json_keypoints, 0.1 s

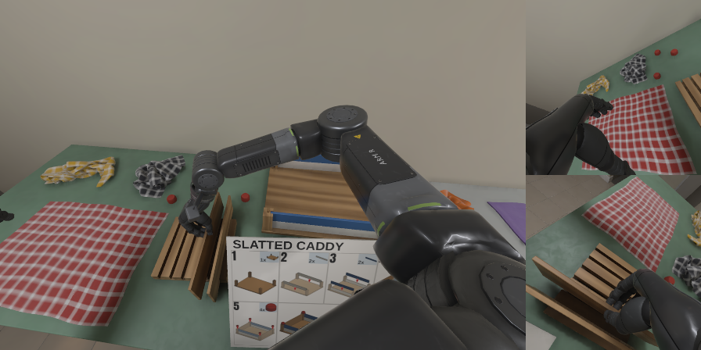R 388 -2 113, -23 -23 -95, 41 86 -31, 4, tips 15 38 124, 21 57 125, 4 57 125, -13 56 122, -28 55 109. L 401 339 313, 0 0 -100, -98 17 0, 96, tips 15 12 123, 21 -106 124, 4 -106 125, -13 -107 122, -28 -104 102. Base. Head -25 45. Camera 66 -32 628, 64 -30 -71, -42 -91 0
{"right": {"points": [415.8, 24.8, 226.5, 383.3, -12.9, 116.6, 393.3, 8.0, 109.2], "thumb": [15.0, 37.9, 124.2], "index": [20.6, 57.2, 124.9], "middle": [3.8, 57.4, 124.9], "ring": [-13.1, 56.1, 122.1], "little": [-27.9, 54.7, 109.4]}, "left": {"points": [400.4, 338.8, 433.4, 343.8, 349.0, 313.2, 458.0, 328.8, 313.7], "thumb": [15.1, 12.0, 123.1], "index": [21.1, -105.7, 124.2], "middle": [4.0, -106.2, 125.3], "ring": [-12.5, -106.9, 121.6], "little": [-28.1, -104.4, 102.2]}, "base": [0.0, 0.0, 0.000], "head": [-0.438, 0.784]}

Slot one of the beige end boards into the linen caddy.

{"right": {"points": [417.7, 26.0, 232.0, 387.2, -8.5, 120.7, 395.2, 8.8, 114.9], "thumb": [16.3, 51.4, 119.3], "index": [20.3, 50.4, 122.5], "middle": [3.8, 53.4, 122.9], "ring": [-12.7, 53.0, 120.9], "little": [-27.7, 54.7, 109.3]}, "left": {"points": [400.3, 338.6, 433.2, 343.7, 349.1, 312.9, 457.9, 328.8, 313.4]}}
